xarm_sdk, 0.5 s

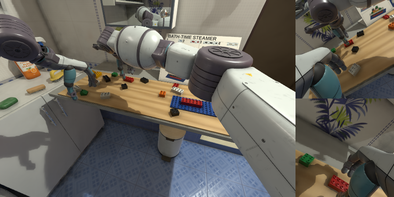R 901 277 63, 4 -2 -100, 96 -26 4, 52, tips 22 22 153, 34 94 155, 9 95 154. L 628 377 109, 1 0 -100, -99 10 -1, 89, tips 21 -3 153, 34 -113 155, 10 -113 155. Base. Head 11 38. Camera 263 17 390, 77 16 -61, 20 -98 0
right.set_servo_cartesian([901.0, 277.4, 63.1, 177.4, 0.2, 74.7])
right.set_gripper_position(373)
right.move_thumb(21.6, 21.8, 153.1)
right.move_index(33.5, 94.3, 154.6)
right.move_middle(8.9, 94.6, 154.3)
left.set_servo_cartesian([628.0, 377.0, 108.6, -179.4, 0.3, -95.7])
left.set_gripper_position(638)
left.move_thumb(21.4, -2.9, 153.2)
left.move_index(33.6, -112.7, 154.7)
left.move_middle(9.6, -112.6, 154.7)
base.move(0.0, 0.0, 0.0)
head.move(11.3, 37.8)

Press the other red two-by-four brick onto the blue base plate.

right.set_servo_cartesian([910.3, 275.9, 35.2, 177.4, 0.2, 74.2])
right.set_gripper_position(265)
right.move_thumb(21.7, 28.2, 153.1)
right.move_index(33.5, 84.5, 154.6)
right.move_middle(8.9, 84.9, 154.3)
left.set_servo_cartesian([628.4, 377.2, 108.3, -179.4, 0.3, -95.7])
left.set_gripper_position(637)
left.move_thumb(21.5, -3.5, 153.1)
left.move_index(33.6, -112.5, 154.7)
left.move_middle(9.5, -112.8, 154.7)
base.move(0.1, 0.1, 0.0)
